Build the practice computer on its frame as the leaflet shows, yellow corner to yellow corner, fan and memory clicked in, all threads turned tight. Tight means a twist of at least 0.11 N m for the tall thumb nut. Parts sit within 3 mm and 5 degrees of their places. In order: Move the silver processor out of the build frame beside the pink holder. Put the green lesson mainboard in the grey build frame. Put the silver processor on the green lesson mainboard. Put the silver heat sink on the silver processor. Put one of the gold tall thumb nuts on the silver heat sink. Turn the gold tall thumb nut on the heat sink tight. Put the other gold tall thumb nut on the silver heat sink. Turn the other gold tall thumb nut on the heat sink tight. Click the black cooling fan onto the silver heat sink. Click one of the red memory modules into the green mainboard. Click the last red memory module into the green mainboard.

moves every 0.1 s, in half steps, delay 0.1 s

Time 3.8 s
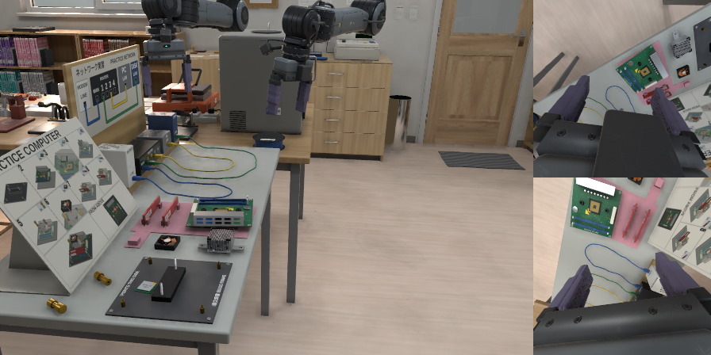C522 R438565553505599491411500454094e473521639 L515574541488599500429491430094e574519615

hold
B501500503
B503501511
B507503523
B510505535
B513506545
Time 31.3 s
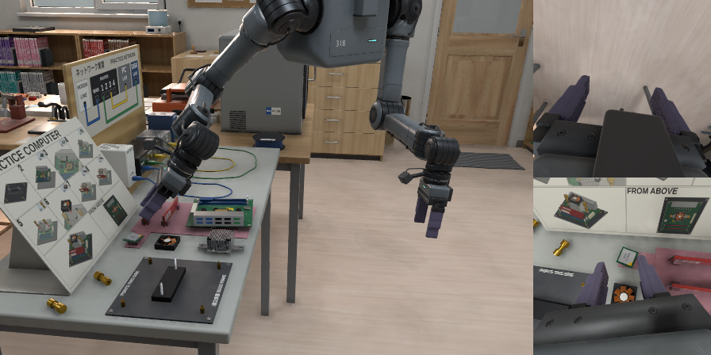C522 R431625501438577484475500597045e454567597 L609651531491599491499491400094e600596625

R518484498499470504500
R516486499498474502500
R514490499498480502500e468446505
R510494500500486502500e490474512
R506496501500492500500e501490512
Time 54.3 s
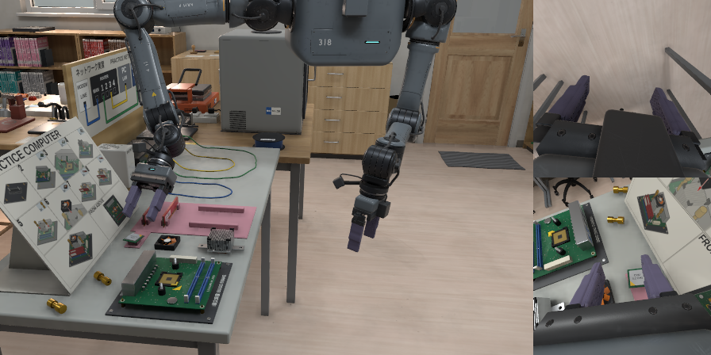C522 R426628502475564427405500533055e413517579 L563651512488599498445491417094e606596597

R491498528
R496498513
hold
R500502500
hold
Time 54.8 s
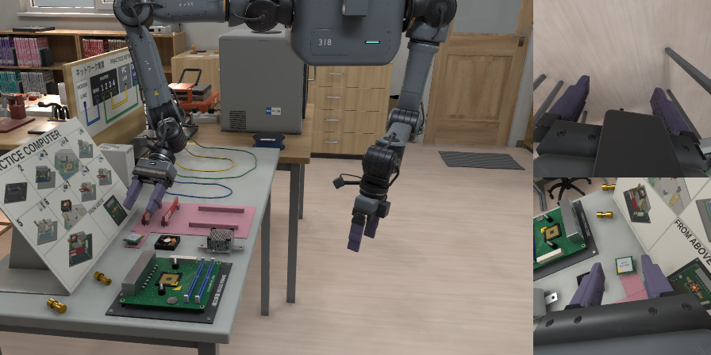C522 R424628508473563427406500535055e413516579 L563651512488599498445491417094e606596597

hold
hold
hold
R500502500
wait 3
R499510493
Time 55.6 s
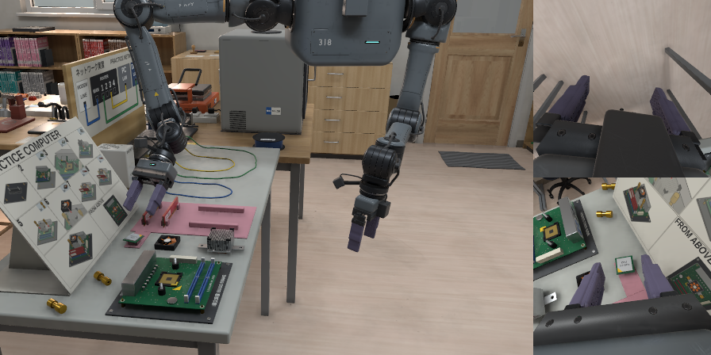C522 R424628508473563427406500535055e413516579 L563651512488599498445491417094e606596597

R496524484
R492534477
R492538475
R493538476
R492534477
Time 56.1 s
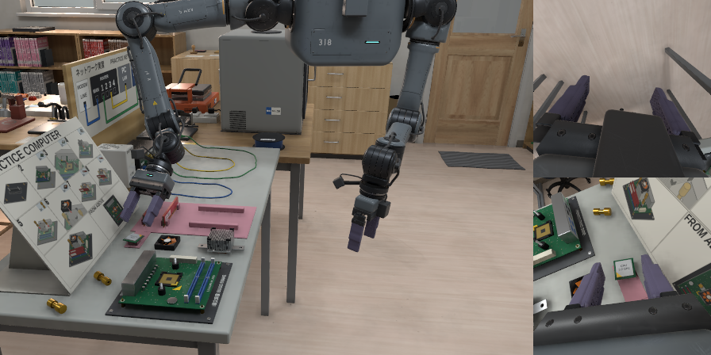C522 R423636502473563427406500535055e414528584 L563651512488599498445491417094e606596597

R493526484
R494518489
R497510494
hold
hold
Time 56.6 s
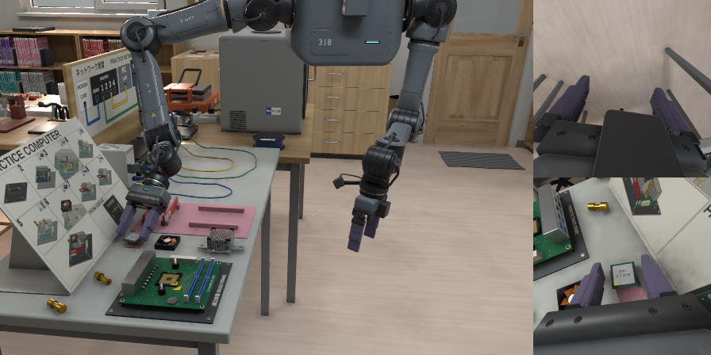C522 R421642499473563427406500535055e415534585 L563651512488599498445491417094e606596597

R500498500500500500497
R500498500500500500496
R500500500
hold
hold
R500500500500500500497
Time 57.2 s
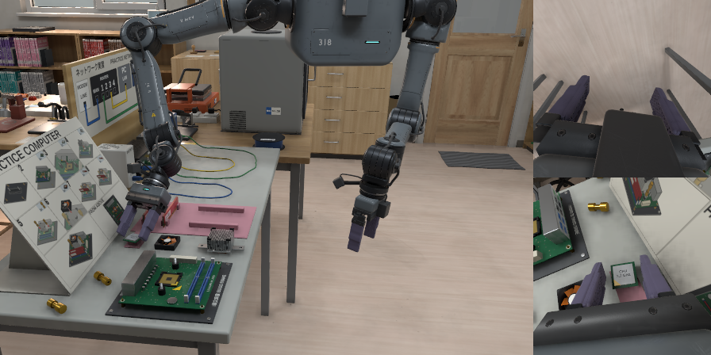C522 R421642499473563428406500535051e415534585 L563651512488599498445491417094e606596597

hold
R500500500500500500497
hold
R500500500500500500497
hold
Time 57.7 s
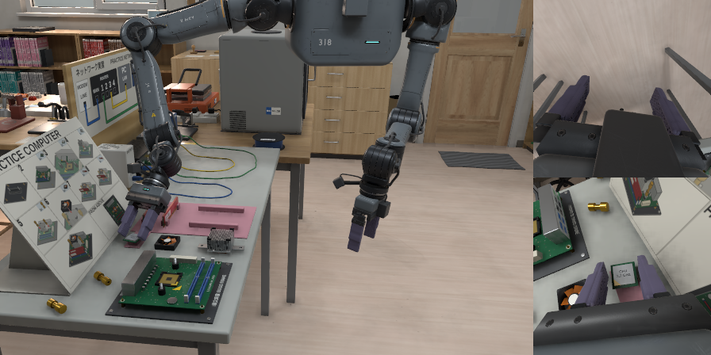C522 R421642499473563428406500535042e415534585 L563651512488599498445491417094e606596597

R500500500500500500497
hold
R500500500500500500497
hold
R500500500500500500497
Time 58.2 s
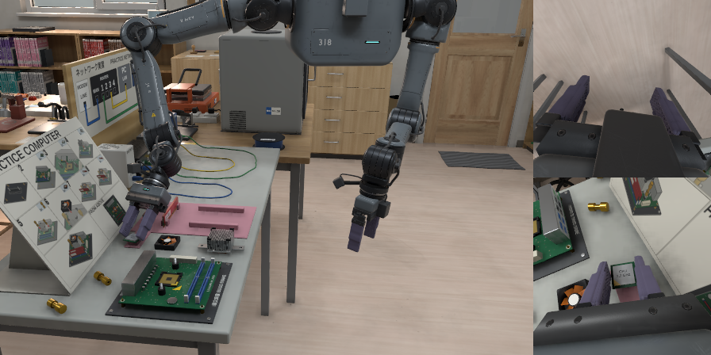C522 R421642499473563428406500535037e415534585 L563651512488599498445491417094e606596597

hold
hold
R500500500500500500496
R500500500500500500508
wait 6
R500480500
R501460499500502500500
R504446487500510500500
R511446477500518500500
R520464466500526500500
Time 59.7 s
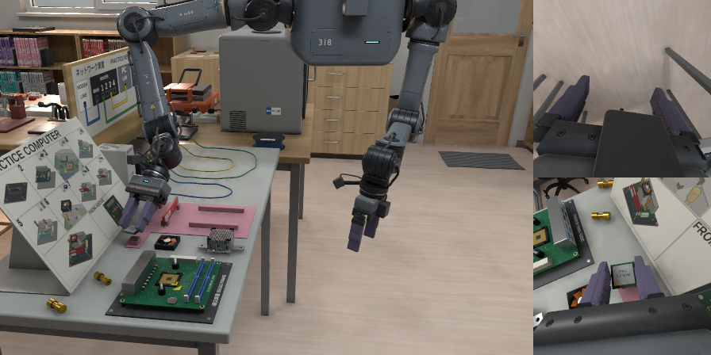C522 R422633497469563429408500540037e414525581 L563651512488599498445491417094e606596597

R526484460500534500500
R527492459500536500500
R528492458500536500500
R526494458500538500500
R526496458500538500500
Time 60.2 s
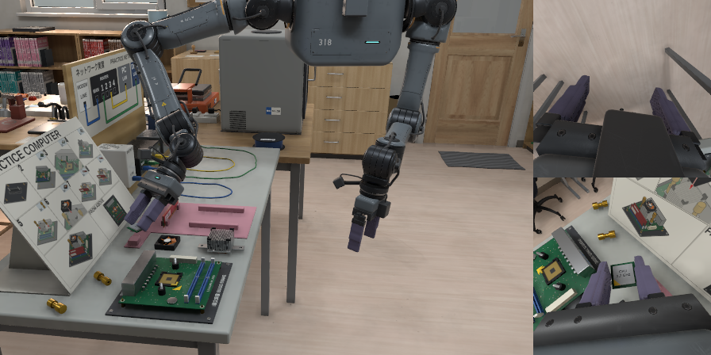C522 R429628485446563444428500570037e419545581 L563651512488599498445491417094e606596597

R530498459500536500500
R528500460500536500500
R528502460500536500500
R530504459499536501500
R530504459499536501500
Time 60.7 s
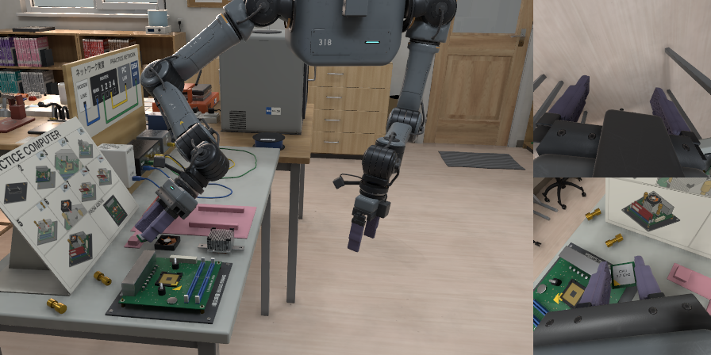C522 R436628475432563464453500588037e435565568 L563651512488599498445491417094e606596597

R530506459500536500500
R531508460500536500500
R531510460500536500500
R531510460500536500500
R530512462500534500500
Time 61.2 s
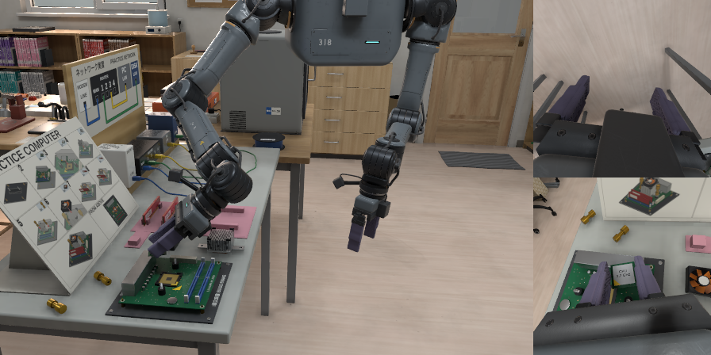C522 R445631464423563490487500599037e455572548 L563651512488599498445491417094e606596597

R527512468500530500500
R523514475500524500500
R516520484500516500500
R507524493
R501518499
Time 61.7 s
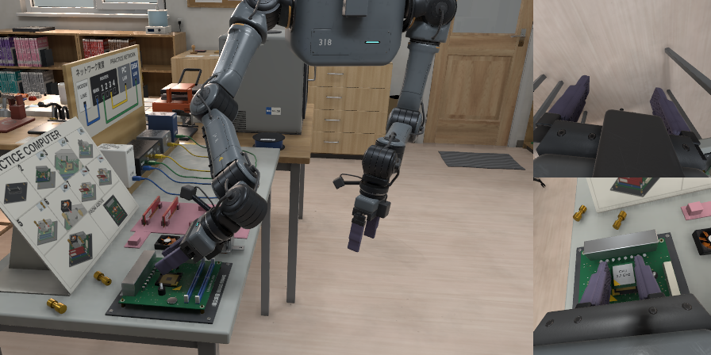C522 R451635457423563508510500600037e472570535 L563651512488599498445491417094e606596597

hold
hold
hold
hold
R500502500500502500500
R499506501
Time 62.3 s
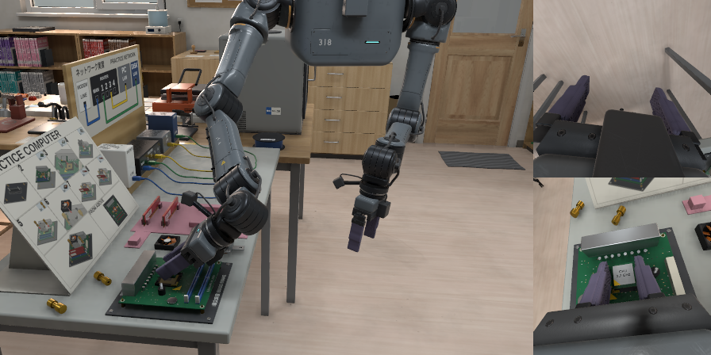C522 R451637457423563507509500600037e473570535 L563651512488599498445491417094e606596597

R500508500
R500510500
R499510499
R499510499
R500510500
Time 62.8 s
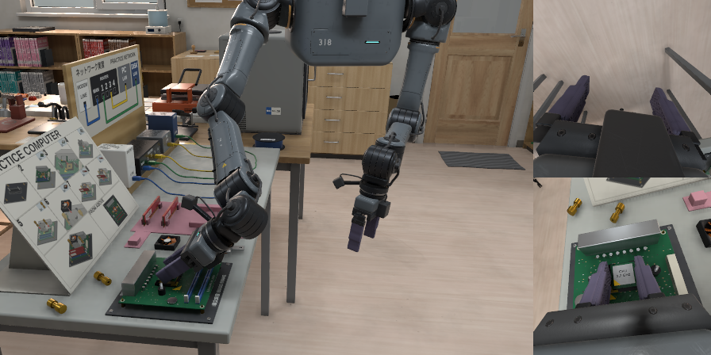C522 R450639457423563508510500599037e475570534 L563651512488599498445491417094e606596597

R500510500
hold
hold
R500500500500500500500
hold
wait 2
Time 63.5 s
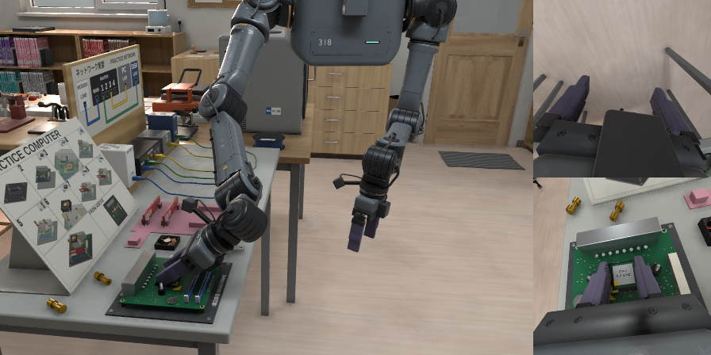C522 R450640457422563508511500599037e475570534 L563651512488599498445491417094e606596597

R500500500500500500510
R500500500500500500507
hold
hold
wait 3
R506486500
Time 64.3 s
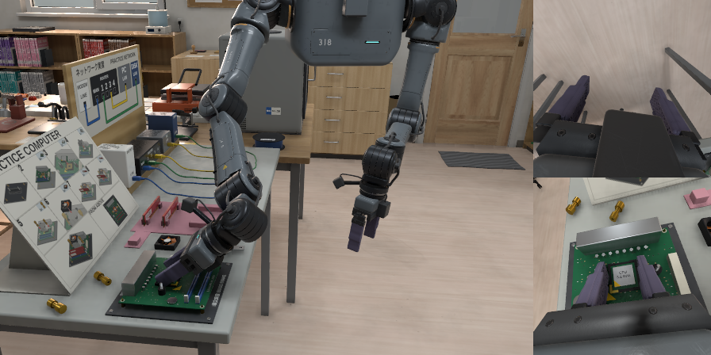C522 R450640457422563508511500599044e475570534 L563651512488599498445491417094e606596597

R511470500
R514466506499492499500
R516470516500480497500
R514480528501472499500
R514490534501468499500
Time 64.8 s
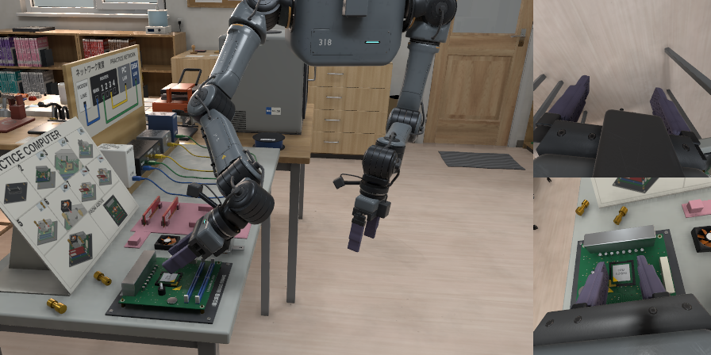C522 R454632460423564498497500600044e464572542 L563651512488599498445491417094e606596597

R515494533501464496500
R517494531501464496500
R515494533501466496500
R515496533501466496500
R515496533501464499500
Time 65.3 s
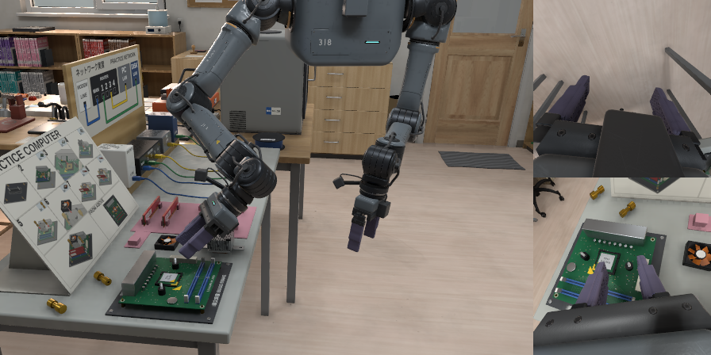C522 R460630470432567471461500592044e448573557 L563651512488599498445491417094e606596597

R517494531501464499500
R517494531501466496500
R518494533501466496500
R518494535503464497500
R517494534503464497530
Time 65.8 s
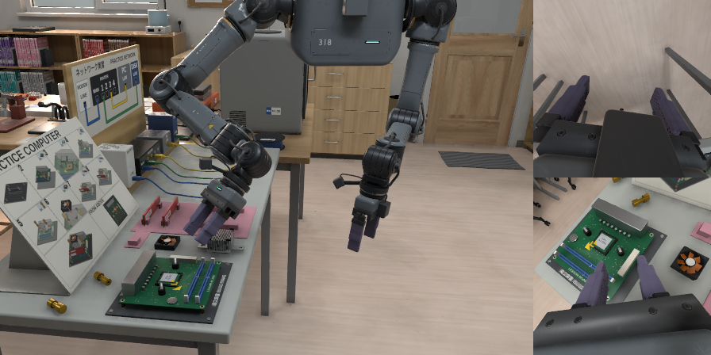C522 R464629478445569452434500576044e435565568 L563651512488599498445491417094e606596597

R518496533503466497500
R520496534503464497500
R521494535503464497500
R518494535504466499500
R520494534504466499500
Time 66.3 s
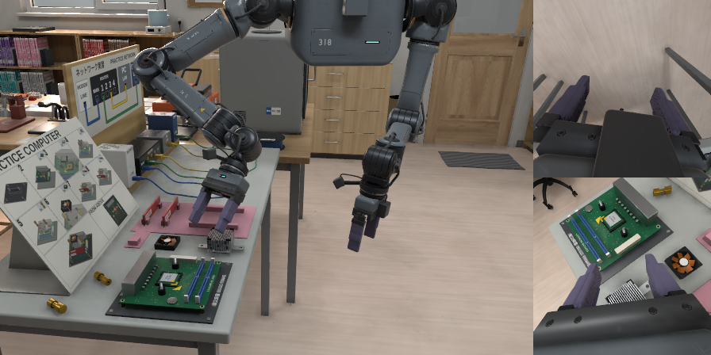C522 R469627488465571439413500550074e424551572 L563651512488599498445491417094e606596597

R521496538503464497500
R521494538503464497500
R518494538503466500500
R517496534503470500500
R516496527501474499500
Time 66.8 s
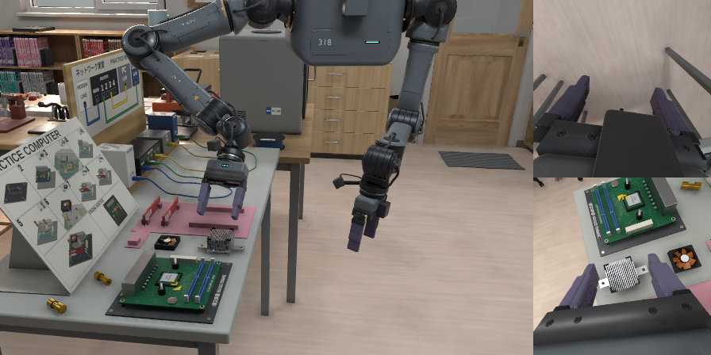C522 R475626498487573433402499519074e418537575 L563651512488599498445491417094e606596597

R511496520501480499500
R507498516501484499500
R506500508
hold
hold
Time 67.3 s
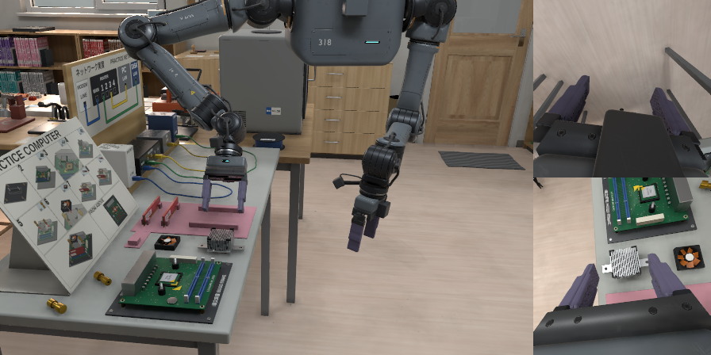C522 R477625502495574433400500508074e416533577 L563651512488599498445491417094e606596597

hold
R497512492
R496526484501500501500
R497536480
R497540477
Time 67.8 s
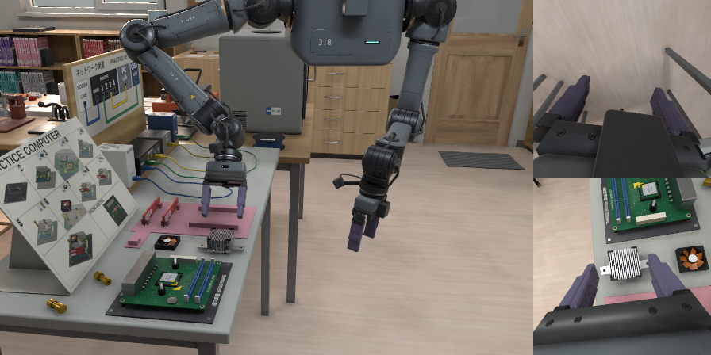C522 R476630499495574433400500508074e417537576 L563651512488599498445491417094e606596597

R496540479
R496536482
R499528484
R500520489
hold
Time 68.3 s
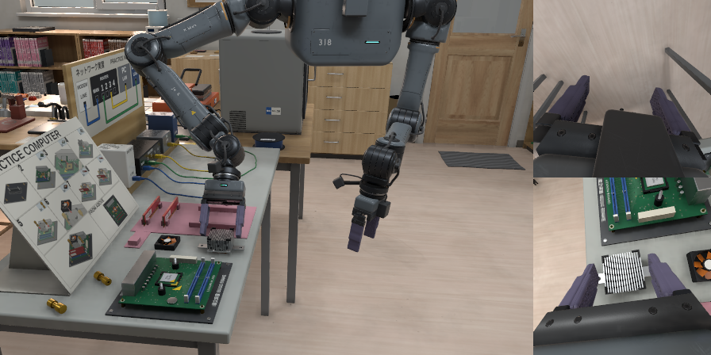C522 R476639494495574433400500508074e420545574 L563651512488599498445491417094e606596597

R499502499
R500500500500498500460
R500500500500498500460
R500500500501500499460
R500500500501500499460
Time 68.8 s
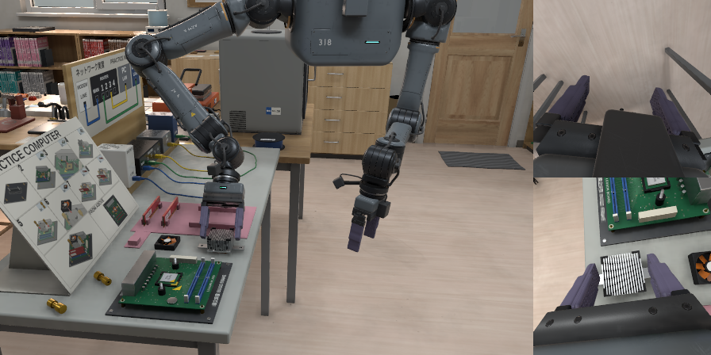C522 R476639494495575434400500507057e420544574 L563651512488599498445491417094e606596597

R500500500500500500460
R500500500500500500490
R500500500500500500490
R500500500500500500490
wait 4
R499480499
R499460496499504501500
R492458486494514503500
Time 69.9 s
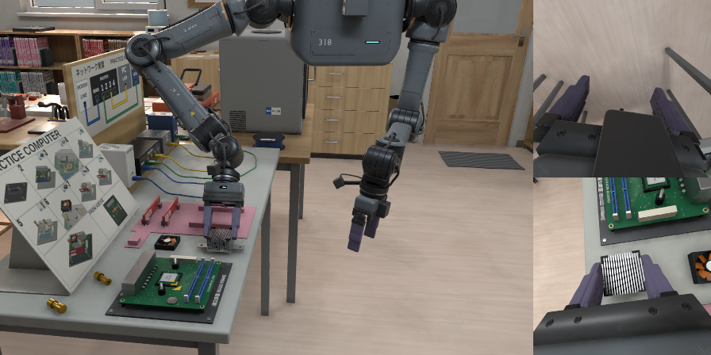C522 R476636494495575434400500507055e419542574 L563651512488599498445491417094e606596597

R484468476489522503500
R483478469484528504500
R479486467486532506500
R477490466486534506500
R476490467484536504500
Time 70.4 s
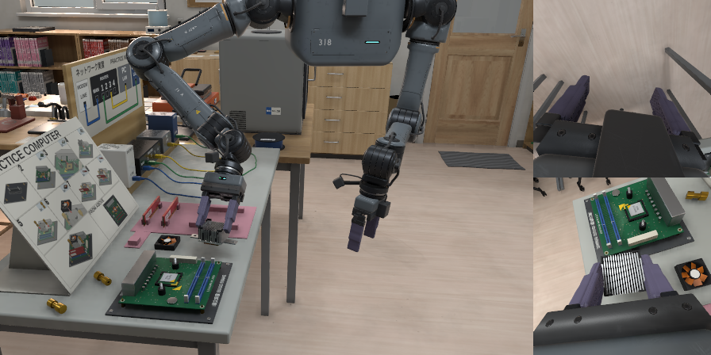C522 R471630486476567430405498531055e424550572 L563651512488599498445491417094e606596597

R477490469489536503500
R477490469490536501500
R477492469490536501500
R477492469492536500500
R477492469493538499500
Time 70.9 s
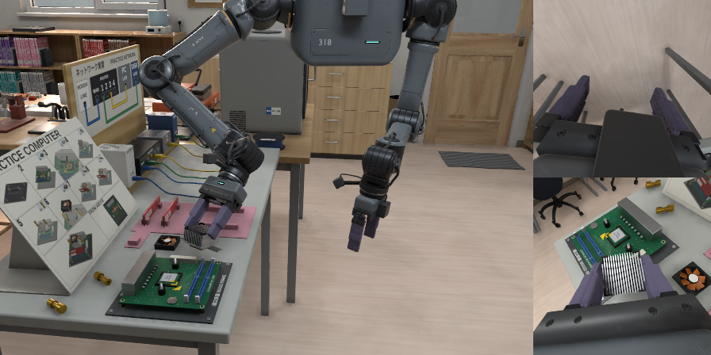C522 R464627477449559437423502564055e433560562 L563651512488599498445491417094e606596597

R479492470494538497500
R482492470496538496500
R480492472497536494500
R480492472500536494500
R482494473500536494500
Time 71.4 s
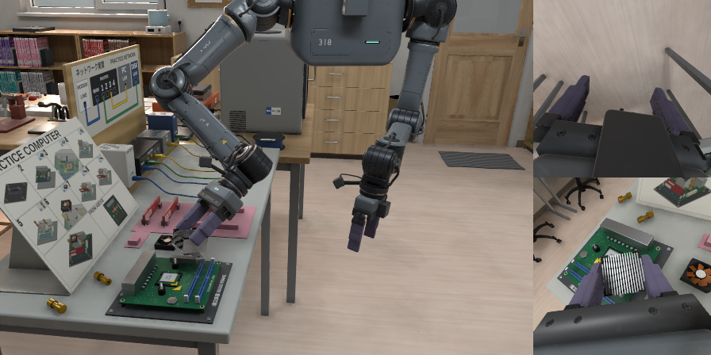C522 R459626470434559455448507585055e443565553 L563651512488599498445491417094e606596597

R483494472500536492500
R483494475503536492500
R483494475506536489500
R485494473506534489500e555514465
R486496475509534489500
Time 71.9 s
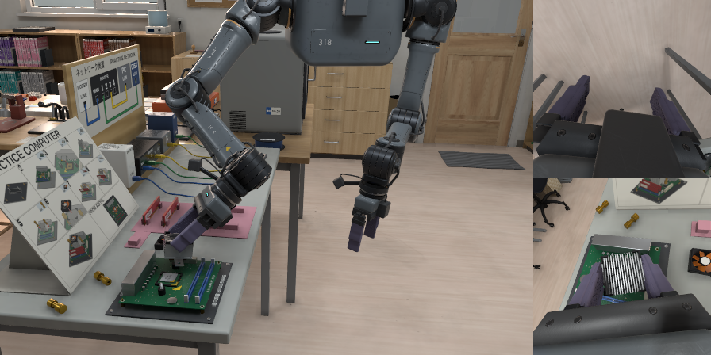C522 R454624463428567482481507598055e456570545 L563651512488599498445491417094e606596597

R489494475509532489500
R489496477506528489500
R492500483506524492500
R496512490504514496500
R497520494500506497500
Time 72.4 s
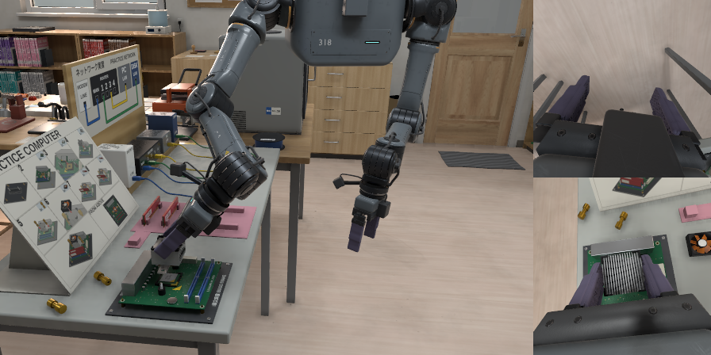C522 R451624457433574505508500600055e470570536 L563651512488599498445491417094e606596597

R499516499
R500504500500500500500
hold
hold
R500500500
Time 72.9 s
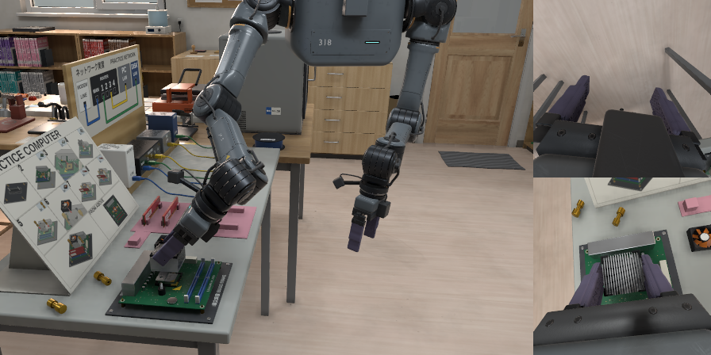C522 R451627457434575506510500600055e472571536 L563651512488599498445491417094e606596597

hold
R499500499
R497502500
R497506500
R499508499
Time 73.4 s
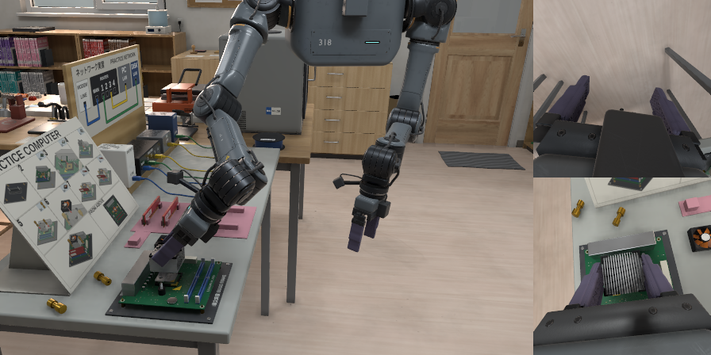C522 R450628457434575506510500600055e472571536 L563651512488599498445491417094e606596597

R500508500
R500508500
R500510500
R500510500
R500508500
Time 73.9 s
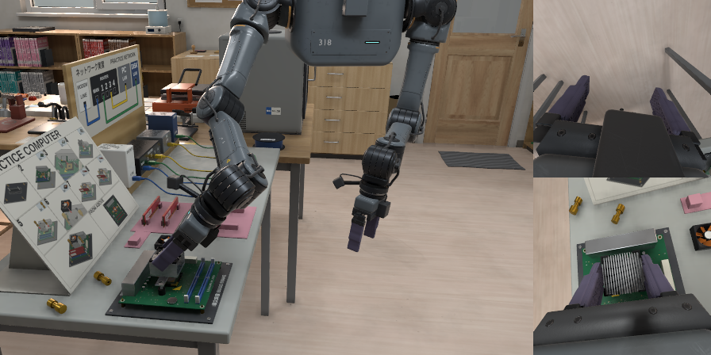C522 R450631457434575506510500600055e474572536 L563651512488599498445491417094e606596597

R500508500
R500508500
R501508499
R501506499
hold
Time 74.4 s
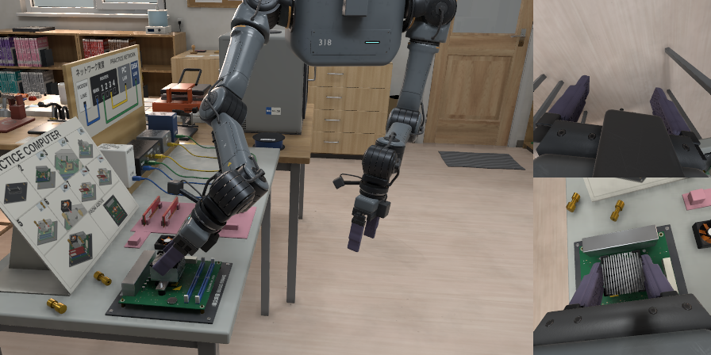C522 R450633457434575507510500600055e475572536 L563651512488599498445491417094e606596597

R500502500500500500500
hold
hold
R500500500
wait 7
R500500500500500500510
hold
hold
hold
hold
hold
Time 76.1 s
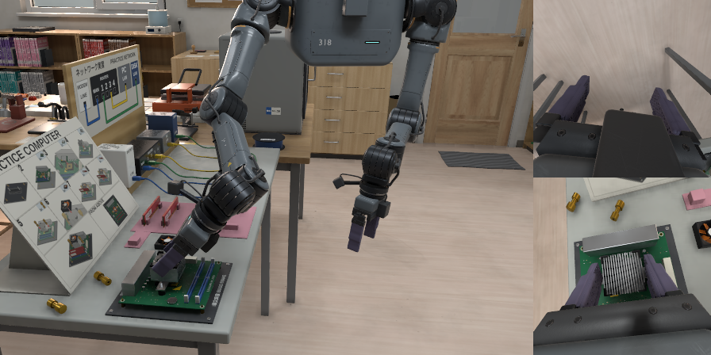C522 R450633457434575507510500600065e475572536 L563651512488599498445491417094e606596597

R500496500
R504482499
R503468494500498500500
R483462480500490497500
R459464465500482494500
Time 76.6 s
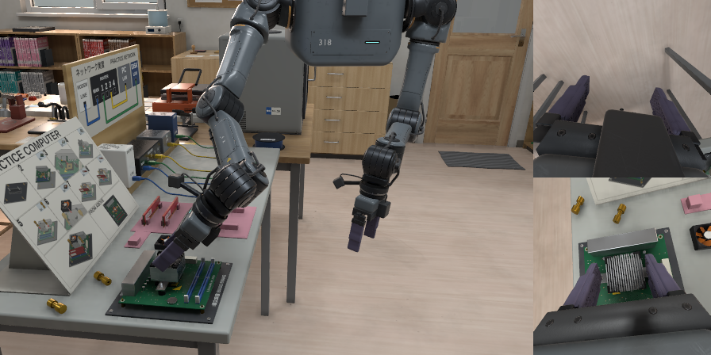C522 R450627455434575504506500600065e472571536 L564651512488599498445491417094e606596597

R439474453500476492500
R431484450501474490500
R435490455500474492500
R446492460499478493500
R460494472499484496500
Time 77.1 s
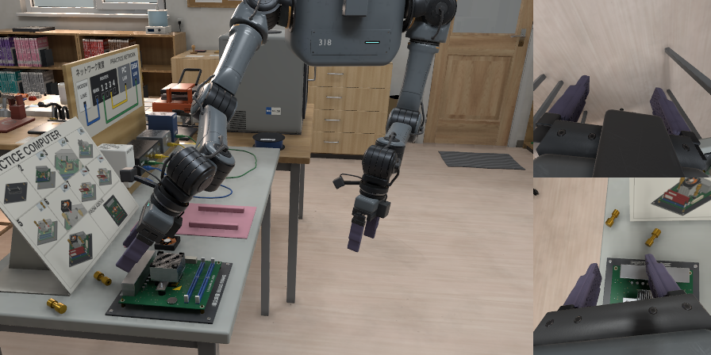C522 R433622443441580491484500599065e469569536 L563651512488599498445491417094e606596597

R475496480500488497500
R487498490
R497498497
hold
R501500501500500500460
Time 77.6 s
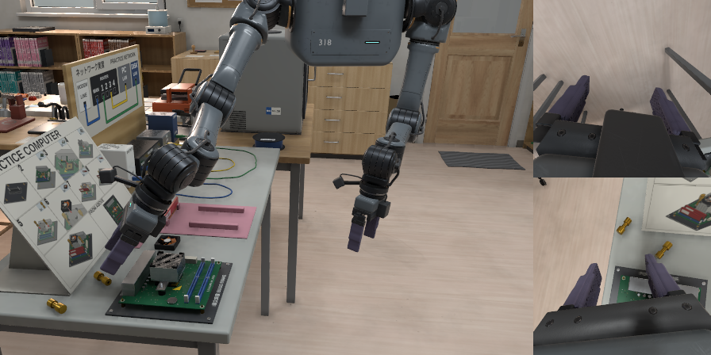C522 R429622440443581488479500598065e469569535 L563651512488599498445491417094e606596597

R500500500500500500460
R500500500500500500460
hold
R500500500500500500469
hold
hold
